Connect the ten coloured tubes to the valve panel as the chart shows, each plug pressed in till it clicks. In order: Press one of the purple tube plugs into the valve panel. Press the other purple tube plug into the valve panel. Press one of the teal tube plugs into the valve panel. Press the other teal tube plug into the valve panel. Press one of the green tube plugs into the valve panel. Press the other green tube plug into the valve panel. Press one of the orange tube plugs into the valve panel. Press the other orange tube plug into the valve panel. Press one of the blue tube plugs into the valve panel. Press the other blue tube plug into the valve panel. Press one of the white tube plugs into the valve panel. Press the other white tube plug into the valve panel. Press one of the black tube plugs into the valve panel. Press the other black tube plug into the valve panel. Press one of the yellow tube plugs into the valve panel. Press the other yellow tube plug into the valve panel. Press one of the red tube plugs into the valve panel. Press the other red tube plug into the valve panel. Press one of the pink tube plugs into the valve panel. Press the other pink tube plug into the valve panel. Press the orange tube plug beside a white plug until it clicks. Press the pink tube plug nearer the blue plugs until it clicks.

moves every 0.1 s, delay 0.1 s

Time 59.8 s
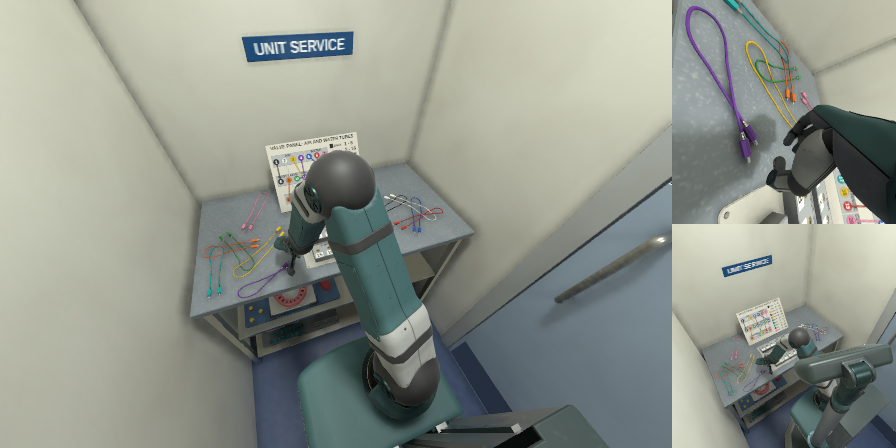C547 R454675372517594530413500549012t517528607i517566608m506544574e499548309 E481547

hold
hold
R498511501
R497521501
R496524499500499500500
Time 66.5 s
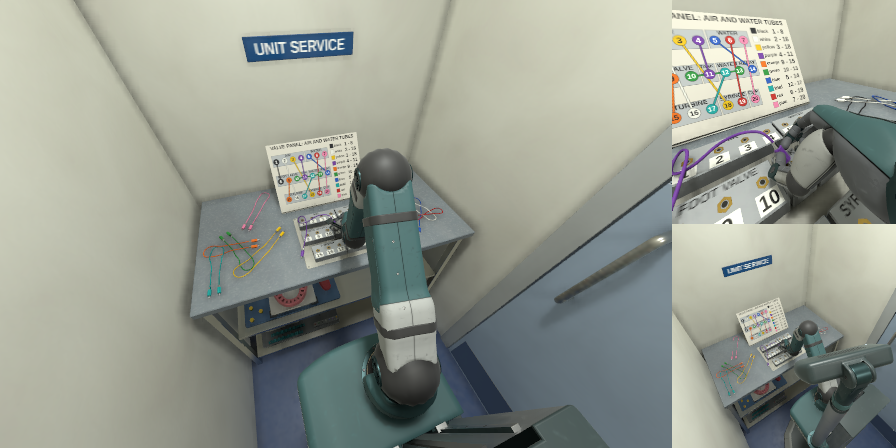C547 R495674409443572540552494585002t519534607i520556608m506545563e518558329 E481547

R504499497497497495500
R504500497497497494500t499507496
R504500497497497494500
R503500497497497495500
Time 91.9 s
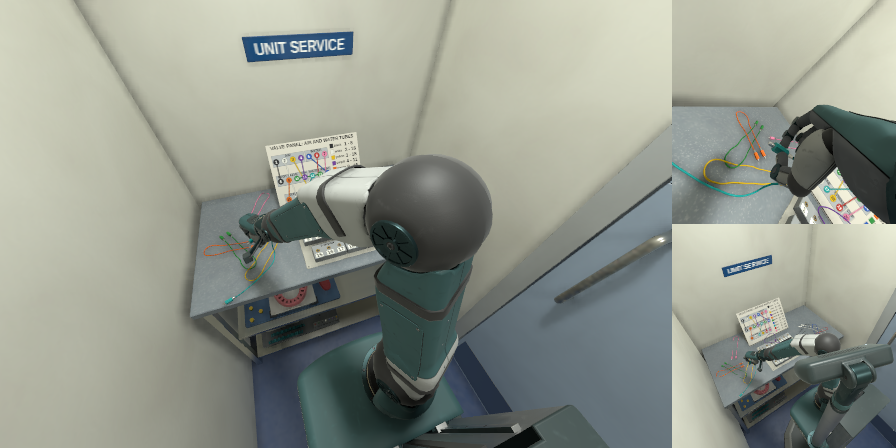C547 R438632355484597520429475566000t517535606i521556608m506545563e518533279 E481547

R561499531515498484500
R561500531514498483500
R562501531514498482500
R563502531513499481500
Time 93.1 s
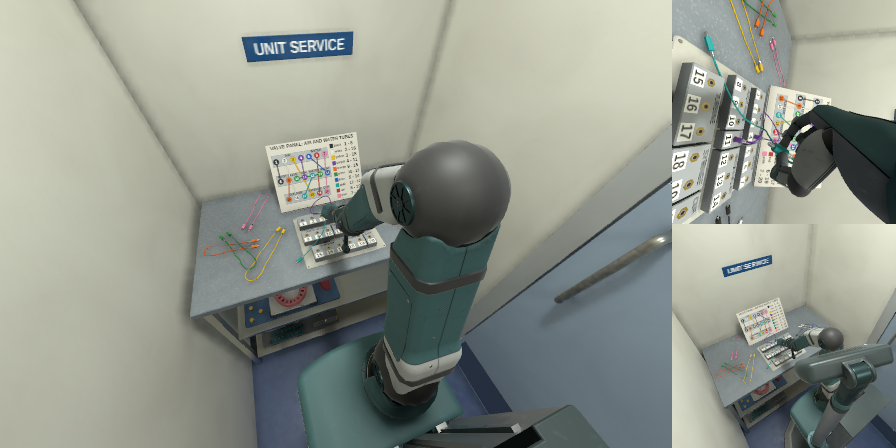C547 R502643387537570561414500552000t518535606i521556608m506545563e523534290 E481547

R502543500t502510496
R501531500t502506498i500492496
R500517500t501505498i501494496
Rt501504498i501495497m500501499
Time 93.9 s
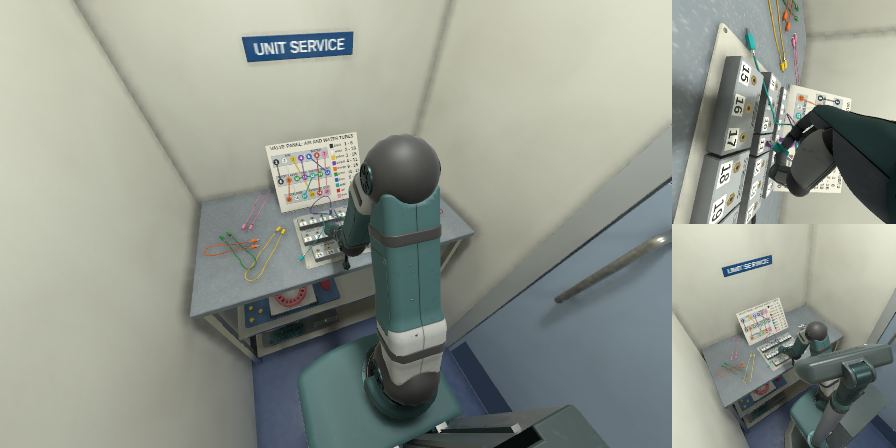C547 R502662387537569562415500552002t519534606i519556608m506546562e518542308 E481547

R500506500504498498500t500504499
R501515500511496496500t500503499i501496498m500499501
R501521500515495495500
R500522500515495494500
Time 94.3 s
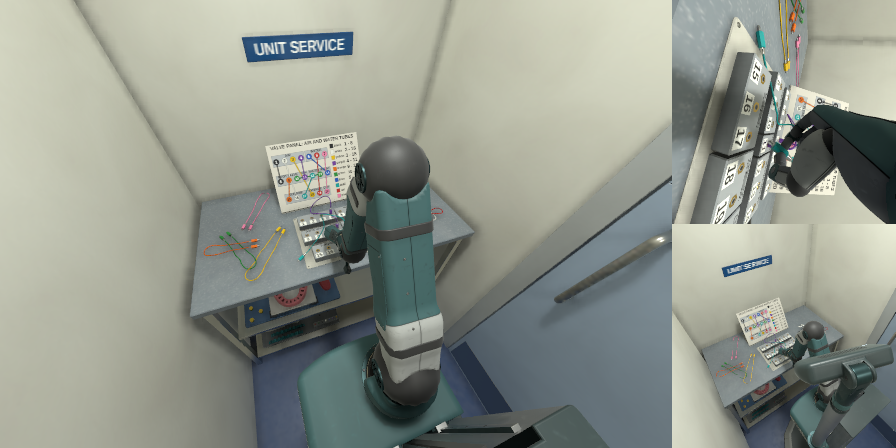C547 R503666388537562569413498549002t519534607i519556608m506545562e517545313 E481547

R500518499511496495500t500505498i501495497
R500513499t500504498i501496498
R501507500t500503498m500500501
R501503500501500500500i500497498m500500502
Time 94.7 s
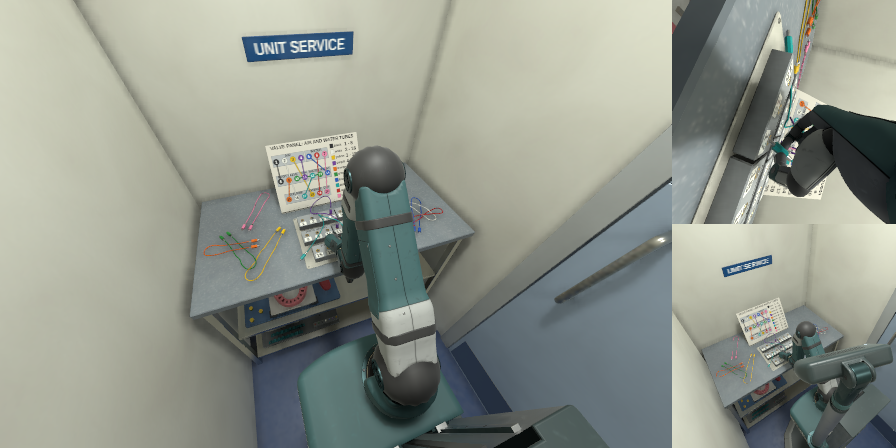C547 R503672388537551578410496544002t518534607i519556608m506545563e513555325 E481547

R500501499498501502500i500496498
R498500497493503505500t500504498
R498499496489504507500i501494497m500500499
R498499495488505507500t501505498
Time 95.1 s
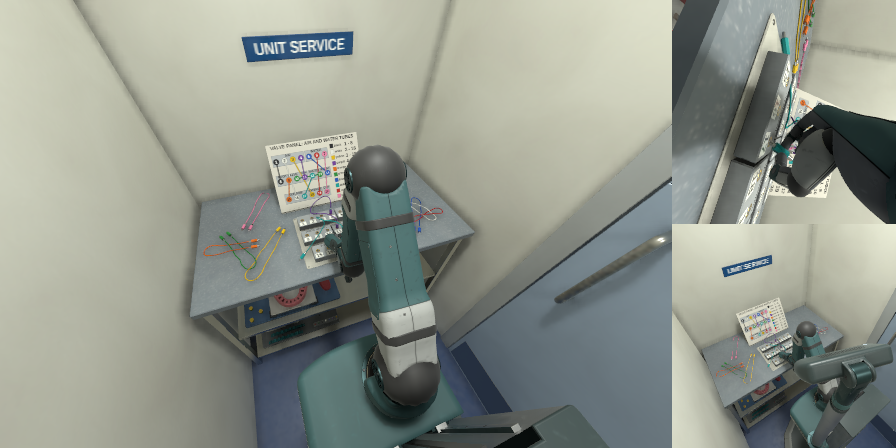C547 R502672387536557574412495547002t517534606i518556608m506545565e513554324 E481547

R498499496488505507500t502506498
R498499496489505507500t502506497i501493496
R498499497489506507500m500501499
R498499497489506506500t501504498i501495497
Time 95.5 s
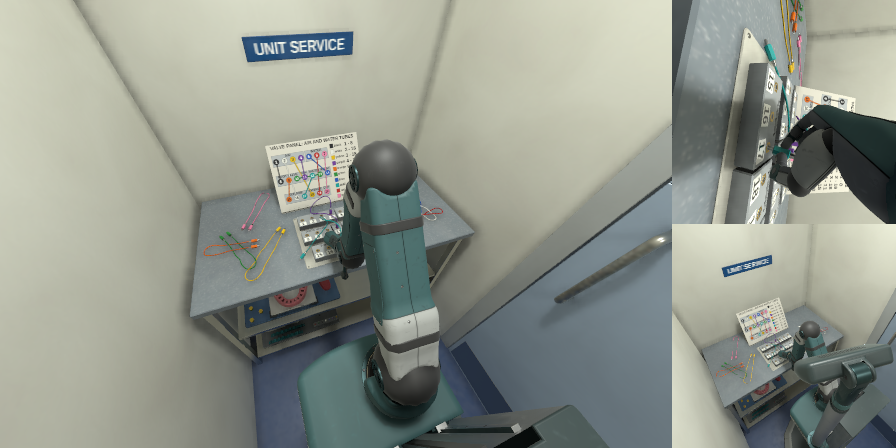C547 R501672385535571561416495554001t518534606i519556608m506545564e515549318 E481547

R498500497491505505500t501505498
R499500498i501494497
Rt501506497i501493496
Rt501507496
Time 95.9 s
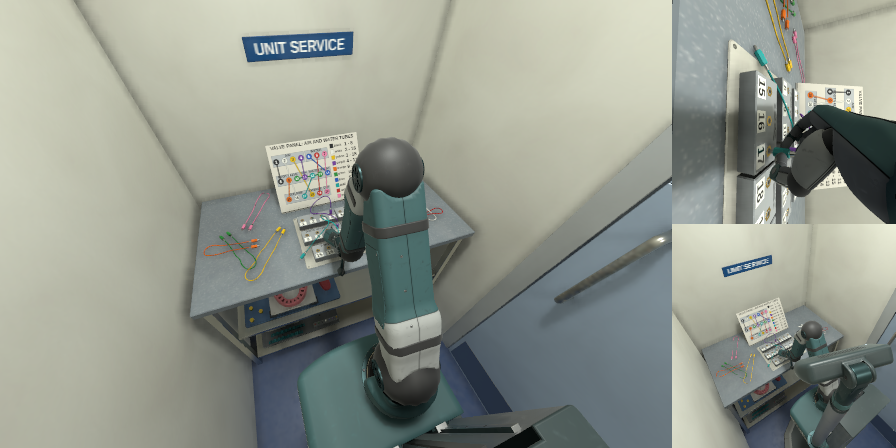C547 R501672384534579551420496559002t517534607i518556608m506545563e516546315 E481547

hold
R500500499501499499500t502513493i503488493m500499501
R499500499t502520488i504482488
R499501499501499499500t503523486i505479485
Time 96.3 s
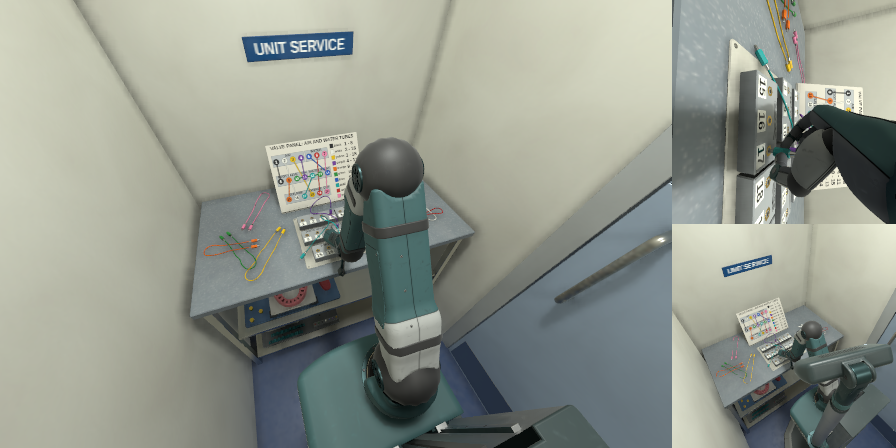C547 R501672384534578552419496559002t517534606i518556608m506545563e516547315 E481547

R500502499
R500504499t504523485m500500499
R501506499
R501507499i505478484
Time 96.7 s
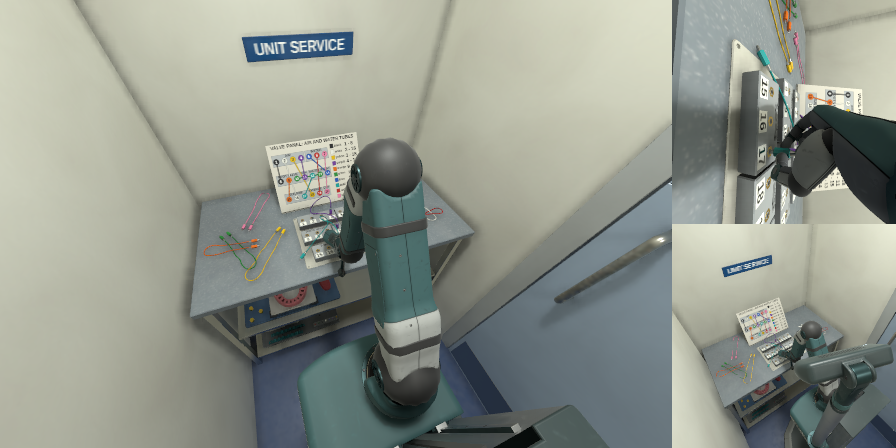C547 R501673384534578553419496558001t516535607i518557609m506544563e516547316 E481547

R501509499
R501510498
R501511498
R501509499
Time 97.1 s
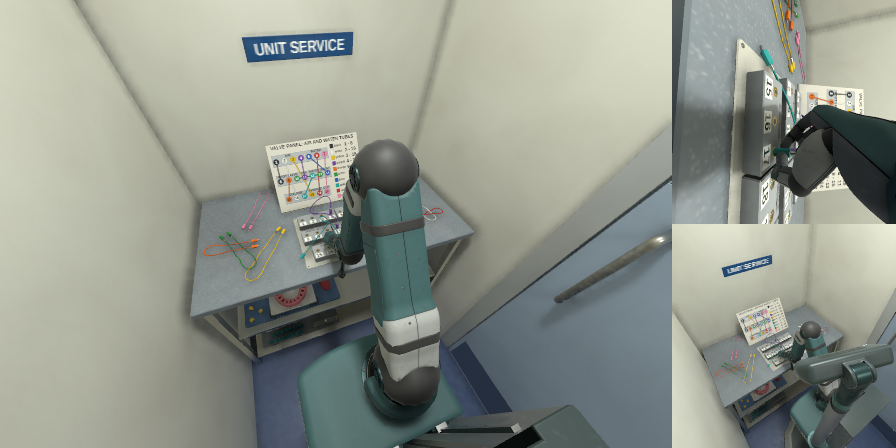C547 R501675384534577553419496558001t516535607i518557608m506544563e515548317 E481547

hold
hold
R501505499
R501502499
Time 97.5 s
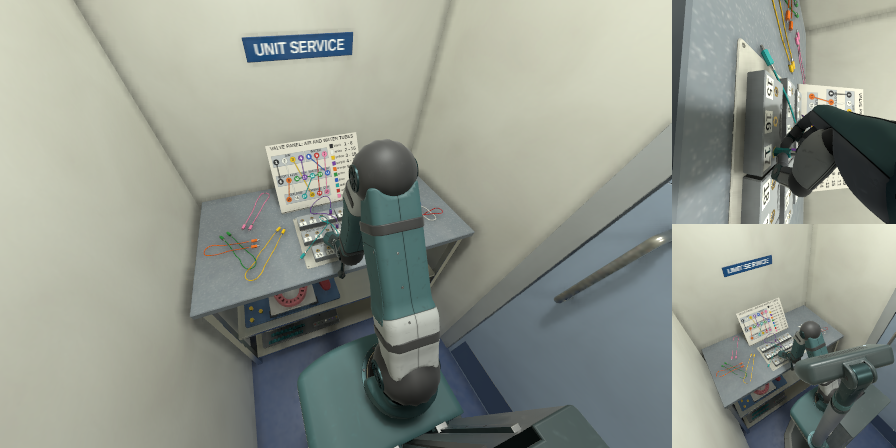C547 R501675384534577554419495558001t516535606i518557609m506544563e515549318 E481547

R501501499t504516491i504485489m500500503
Rt502504497i501498496m500499507
R501501499t501495500i499508499m500500508
Rt502492500i499509499m500500507
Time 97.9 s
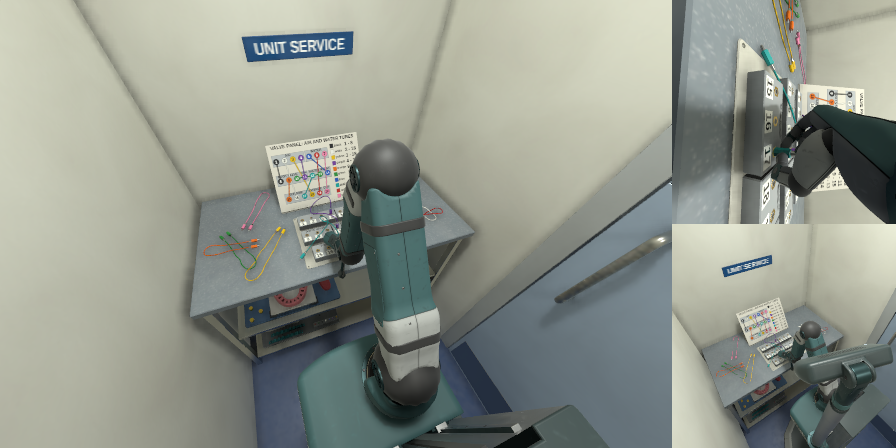C547 R501675384534578553419496558000t516535606i518558608m506544566e515548317 E481547

Rt501491501i499509500m500500506
Rt500496500i499504500m500500505
Ri500501500m500501505
Rm500501506
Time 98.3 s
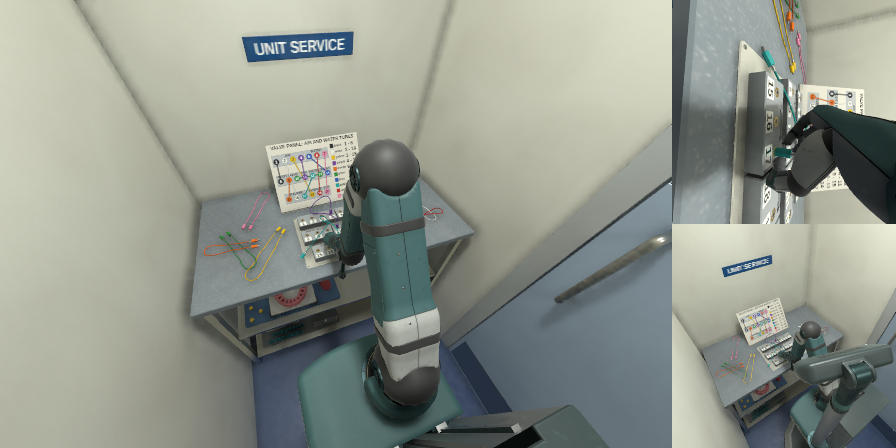C547 R501675383534578553419496558013t517527607i517567607m506543572e515548317 E481547

Rm500501506
Rm500501506
hold
hold
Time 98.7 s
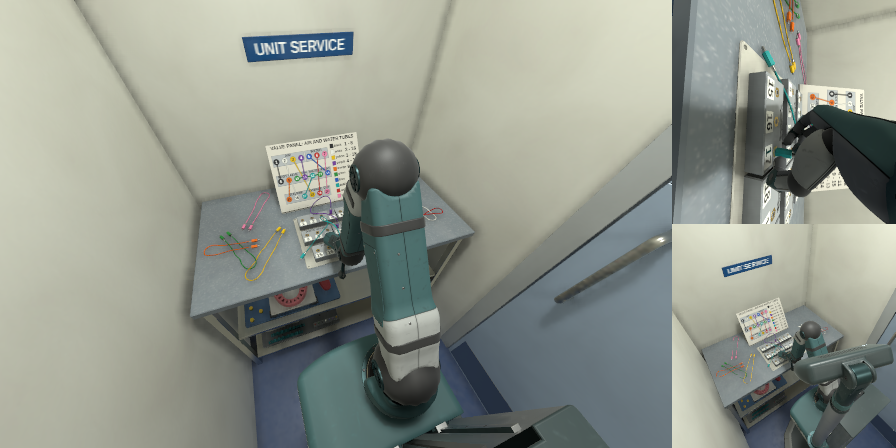C547 R501675383534578553419496558012t517528606i518566607m507544576e515548317 E481547

R496492496500499500500m499500502
R492482489500497500500
R490471485500497500500m499500500
R488465485499497501500m500500497
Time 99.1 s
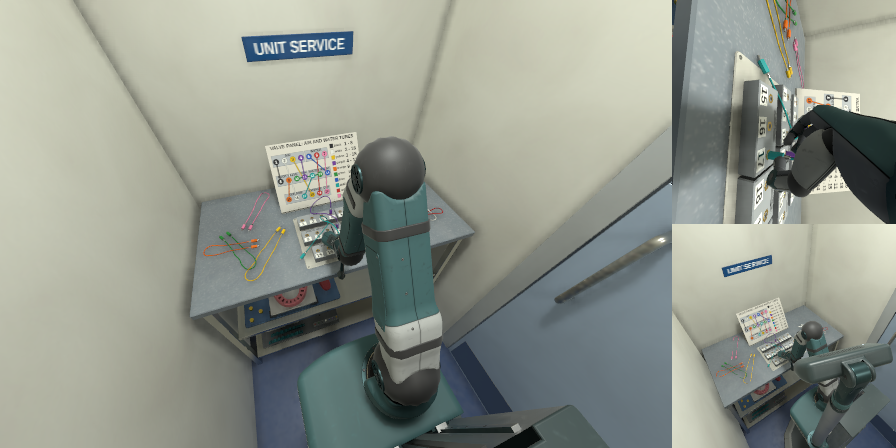C547 R499670380533577554417496556012t517528606i518566607m506544578e516545313 E481547

R477466491494499504500
R464474497489501508500
R453491500485503510500m500500498
R448509500483504510500m500500499
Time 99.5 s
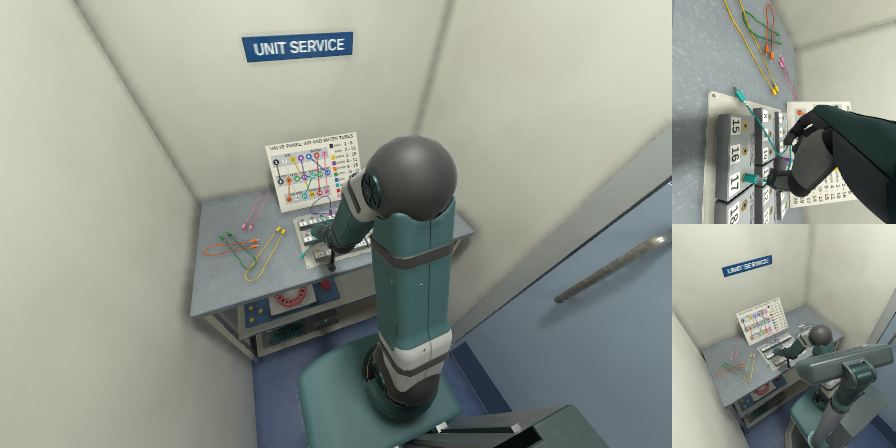C547 R488658377526585546417495556012t517528606i518566607m506544575e517537298 E481547

R451523499484505509500
R458529499487505507500
R468527498491503505500
R478520498494502503500
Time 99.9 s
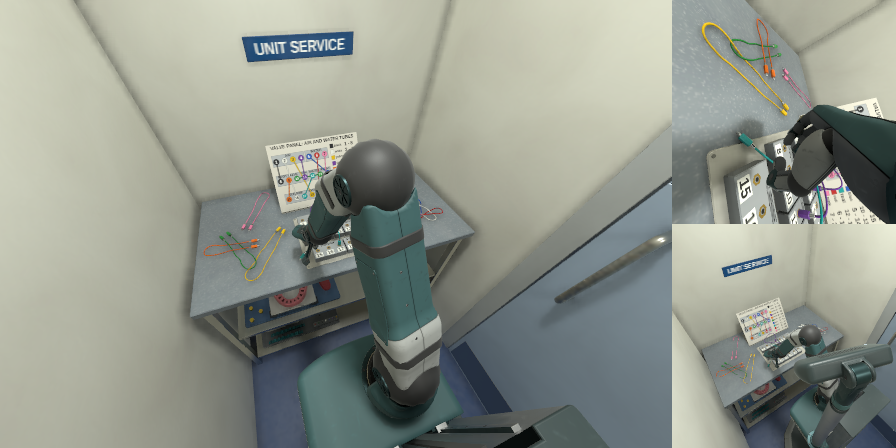C547 R470667376519595525421499562012t517528606i518566607m506544574e509542304 E481547

R488510498497501502500
hold
hold
hold
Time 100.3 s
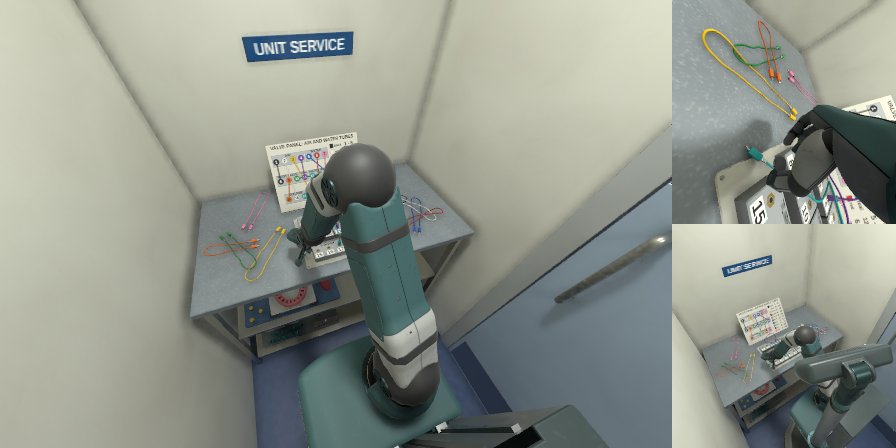C547 R465671375518596521422500563012t517528606i518566607m506544574e505545308 E481547

R500509500498503502500
R501517499497506503500
R501522499496506503500
R501522499497505503500
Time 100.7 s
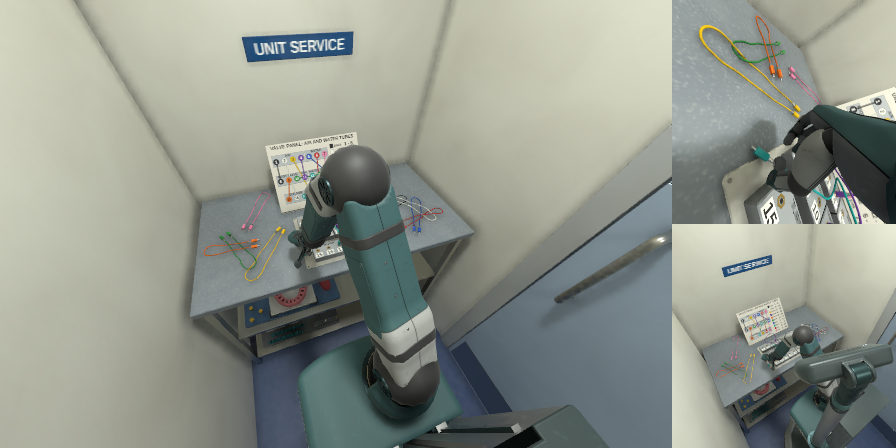C547 R465676375516597518426500567012t517528606i518566607m506544574e504547310 E481547

R501520499
R501516500
R501509500500500500500
hold
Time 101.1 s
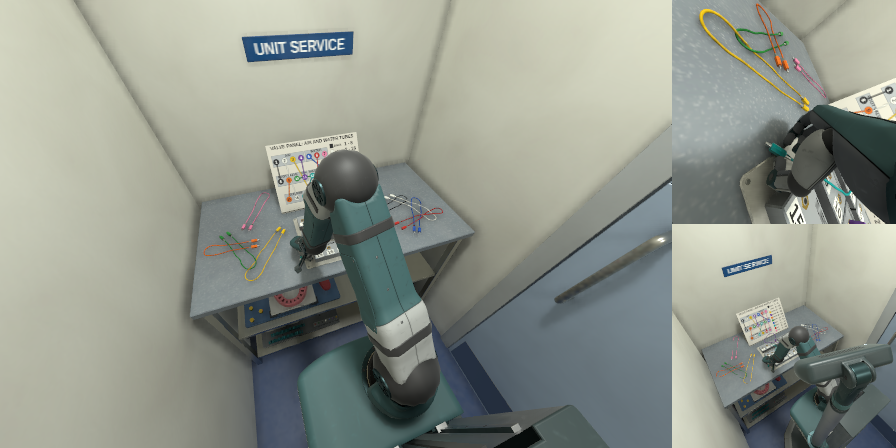C547 R466683375515598515428500570012t517528606i518566607m506544574e501552316 E481547

hold
Rt500505500i500495500
hold
hold
Ri501495500
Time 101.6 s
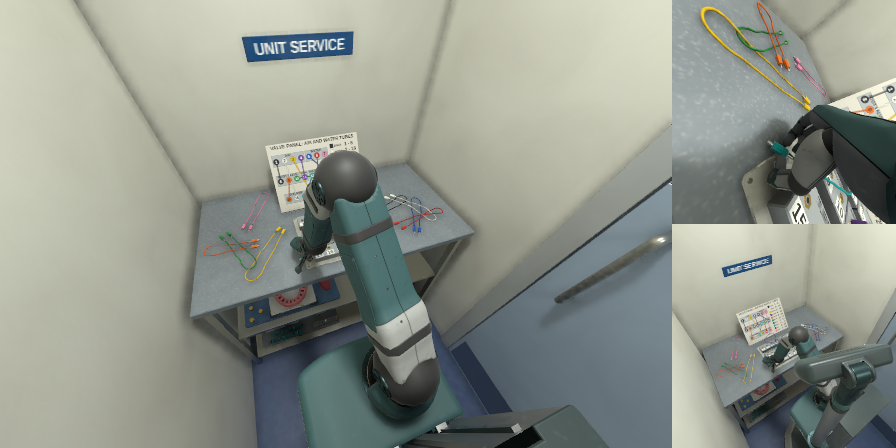C547 R466684375515598515428500570008t517531606i518563608m506544574e501552316 E481547

Ri500495500
Rt500501500
Rt500502500i500495500
Rt500499500i500499500
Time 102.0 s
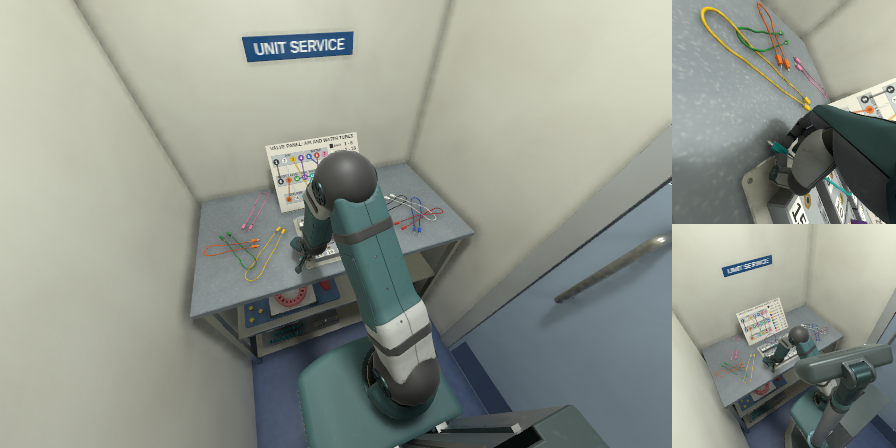C547 R466684375515598515428500570003t517533606i518559608m506544574e501552316 E481547

Rt501501499i501498499m500500499
Rt501504498i501496497m500500497
Rt501506497i501495497
Rm500500497
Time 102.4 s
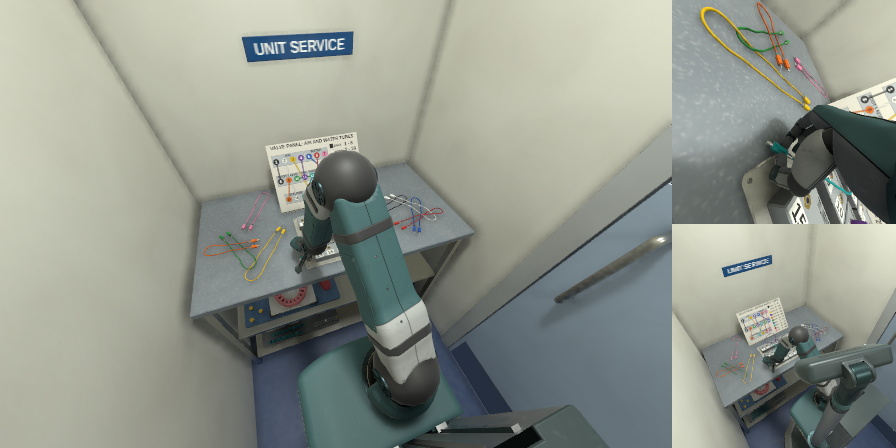C547 R466684375515598515428500570002t518533606i519557608m506544573e501552316 E481547

Rt501506498i501494498m500500497
Rm500500497
Rm500500497
Ri501494497m500500497
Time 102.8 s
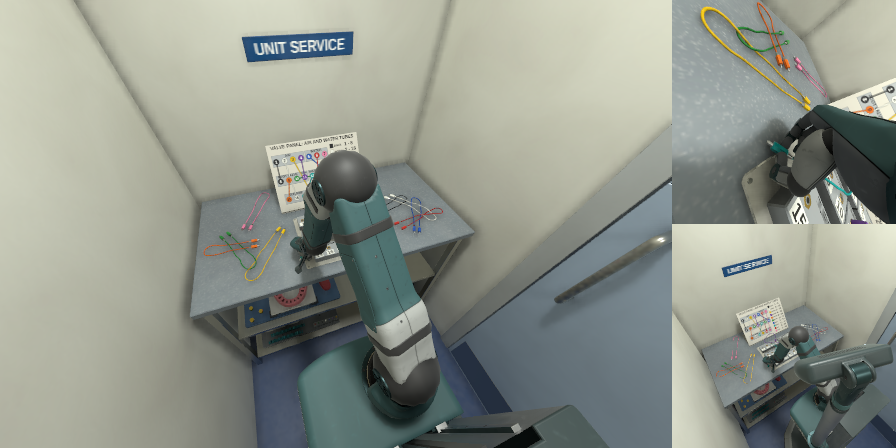C547 R466684375515598515428500570001t518534606i519556608m506544569e501552316 E481547

hold
R500499500t501507496i501493496m500500497
R500488500t501510495i502491495m500500497
R500475500i502490494
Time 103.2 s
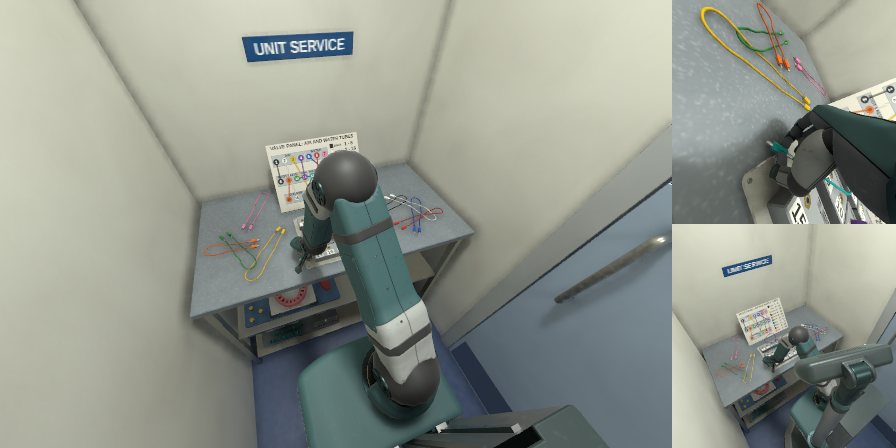C547 R466684375515598515428500570001t518534606i519556608m506544566e501552316 E481547

R502459502501500500500t501511495m500501498
R505448504502500499500i500490494
R513444510504499498500
R520446516507498496500
